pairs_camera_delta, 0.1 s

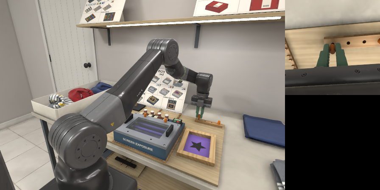R 345 126 924, -1 94 34, 87 18 -46, 13. Base. Camera 1286, 0 -94 -34

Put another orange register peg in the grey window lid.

position x=-10 y=-33 z=-18 grip=-4 | base forward=+0 left=+0 turn_left=+0.0
